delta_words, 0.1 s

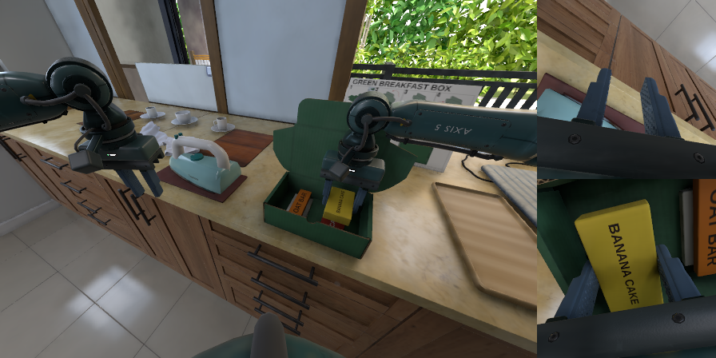R 170 297 311, 0 100 -1, -90 1 44, 56. L -263 249 301, 0 100 8, -100 0 3, 32. Base. Head 0 36. Camera 1266, 0 59 81, 100 0 0

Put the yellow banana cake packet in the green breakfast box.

R left 1 down 26 away 3 tipaway 0 close 2 L up 1 B500500500
